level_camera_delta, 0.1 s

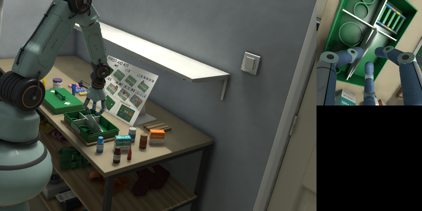R -222 670 1477, -10 96 26, 80 -7 60, 26, tips 0 -21 147, 18 10 146, -18 10 146. Base. Camera 779, 5 38 93, 99 -14 0

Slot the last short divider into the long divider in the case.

R500502501500500500501t500500499i500500500m500500500 B500500500
